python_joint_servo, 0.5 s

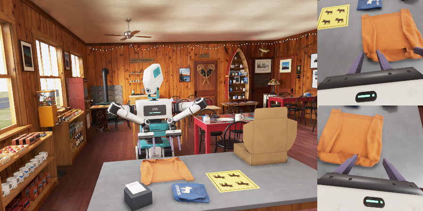R joints 105 21 -125 139 -136 81 129, 394 -101 84, 60 -1 -80, -3 -100 -1, 101. L joints 106 28 -129 144 -144 83 130, 396 133 93, 65 0 -76, 3 -100 2, 50. Torso joints 355. Base. Camera 1981 -195 672, -98 12 -13, 13 99 -4
right.servo_j([1.832, 0.374, -2.181, 2.420, -2.370, 1.408, 2.259])
right.gripper.move(0.101)
left.servo_j([1.848, 0.485, -2.258, 2.511, -2.515, 1.441, 2.272])
left.gripper.move(0.050)
torso.move(0.355)
base.move(0.000, 0.000, 0.000)

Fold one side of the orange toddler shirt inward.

right.servo_j([1.895, 0.352, -2.069, 2.120, -1.942, 1.181, 1.872])
right.gripper.move(0.112)
left.servo_j([2.027, 0.730, -2.186, 2.438, -2.242, 1.239, 1.876])
